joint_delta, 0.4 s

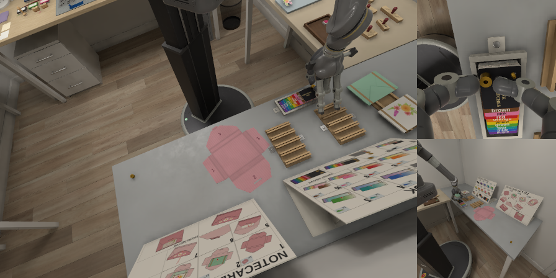R joints -40 69 -41 109 68 46 -24, 537 42 841, -1 1 -100, 73 -68 -1, 15, tips 0 -20 158, 30 124 157, 0 18 160, -30 124 157. Torso joints 925. Base. Camera 562 -574 1516, -35 26 -90, 81 57 -16

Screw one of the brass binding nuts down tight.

R582444601494404395082499t500499500i500500500m500499500r500500500 B500500500
